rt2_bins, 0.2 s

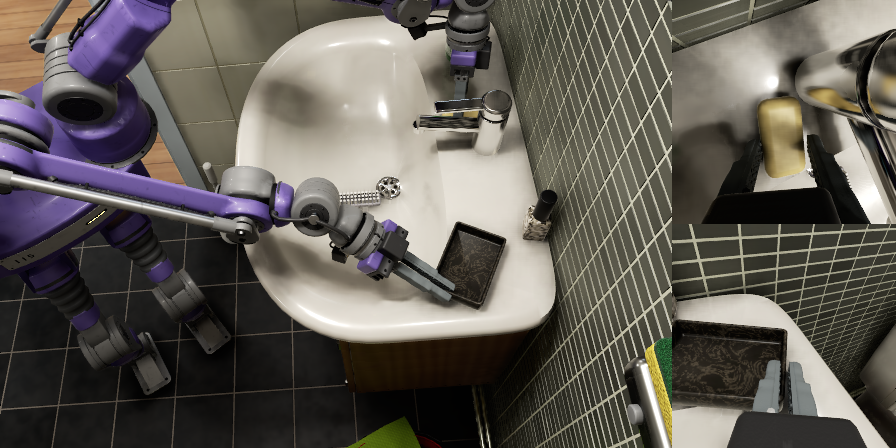R 562 454 875, 75 43 -50, 50 -87 0, 7. L 315 698 874, 21 -14 -97, 64 -73 25, 41. Camera 790 160 1774, -41 23 -88, 58 81 -6

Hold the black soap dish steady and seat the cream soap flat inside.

0 128 128 128 128 128 128 255 128 128 128 128 128 128 156
